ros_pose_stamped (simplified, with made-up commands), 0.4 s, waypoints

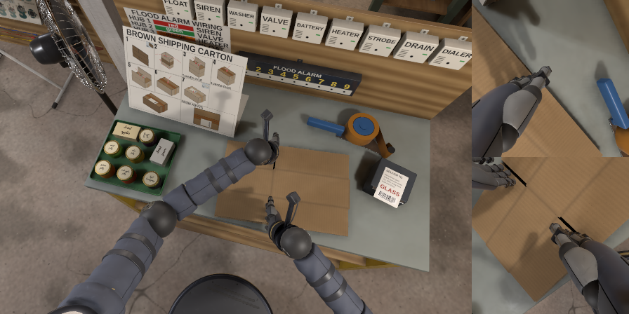R 444 42 99, 0 90 -43, 48 -38 -79, 28, tips 56 104 74, 26 141 100, 5 153 102, -17 145 98, -40 123 85. L 689 -35 102, 40 -81 -43, -27 -55 79, 27, tips 56 -104 74, 26 -141 101, 5 -152 104, -16 -142 100, -40 -123 85. Base. Camera 263 6 992, 35 13 -93, 34 -94 -1
right_pose: {position: {x: 0.4441, y: 0.0422, z: 0.0993}, orientation: {x: -0.821, y: -0.207, z: -0.132, w: 0.516}}
right_gripper: {position: 0.0285}
right_thumb: {thumb_x: 0.0556, thumb_y: 0.1038, thumb_z: 0.0741}
right_index: {index_x: 0.0264, index_y: 0.1411, index_z: 0.1000}
right_middle: {middle_x: 0.0051, middle_y: 0.1534, middle_z: 0.1019}
right_ring: {ring_x: -0.0172, ring_y: 0.1447, ring_z: 0.0975}
right_little: {little_x: -0.0398, little_y: 0.1230, little_z: 0.0847}
left_pose: {position: {x: 0.6888, y: -0.0354, z: 0.1020}, orientation: {x: 0.845, y: -0.019, z: 0.245, w: 0.475}}
left_gripper: {position: 0.0274}
left_thumb: {thumb_x: 0.0556, thumb_y: -0.1037, thumb_z: 0.0743}
left_index: {index_x: 0.0262, index_y: -0.1406, index_z: 0.1006}
left_middle: {middle_x: 0.0051, middle_y: -0.1516, middle_z: 0.1036}
left_ring: {ring_x: -0.0164, ring_y: -0.1417, ring_z: 0.1004}
left_little: {little_x: -0.0399, little_y: -0.1232, little_z: 0.0851}
base: {forward: 0.0000, left: 0.0000, turn_left: 0.000}

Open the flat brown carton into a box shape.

right_pose: {position: {x: 0.4329, y: 0.0610, z: 0.0985}, orientation: {x: -0.819, y: -0.204, z: -0.129, w: 0.520}}
right_gripper: {position: 0.0283}
right_thumb: {thumb_x: 0.0562, thumb_y: 0.1037, thumb_z: 0.0750}
right_index: {index_x: 0.0271, index_y: 0.1434, index_z: 0.0970}
right_middle: {middle_x: 0.0029, middle_y: 0.1540, middle_z: 0.1017}
right_ring: {ring_x: -0.0197, ring_y: 0.1437, ring_z: 0.0985}
right_little: {little_x: -0.0399, little_y: 0.1229, little_z: 0.0846}
left_pose: {position: {x: 0.6786, y: -0.0155, z: 0.0975}, orientation: {x: 0.845, y: -0.015, z: 0.241, w: 0.477}}
left_gripper: {position: 0.0291}
left_thumb: {thumb_x: 0.0563, thumb_y: -0.1041, thumb_z: 0.0743}
left_index: {index_x: 0.0265, index_y: -0.1433, index_z: 0.0970}
left_middle: {middle_x: 0.0026, middle_y: -0.1552, middle_z: 0.0992}
left_ring: {ring_x: -0.0206, ring_y: -0.1468, ring_z: 0.0944}
left_little: {little_x: -0.0400, little_y: -0.1228, little_z: 0.0847}
